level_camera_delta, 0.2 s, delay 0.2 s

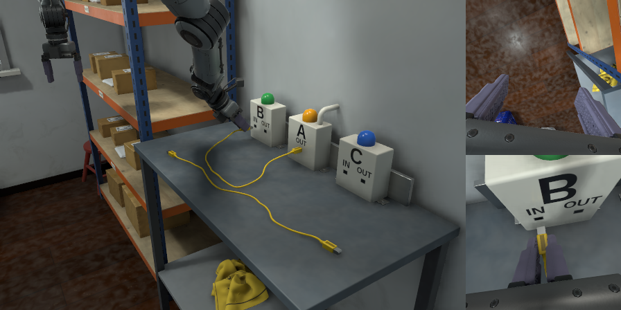R 22 474 1267, 56 76 33, 52 0 -86, 14. L -594 325 1385, 0 100 0, 100 0 -3, 94. Base. Camera 1337, -1 42 91, 100 3 0

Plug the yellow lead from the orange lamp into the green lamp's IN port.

R504500503500500500486 L500500500 B500500500
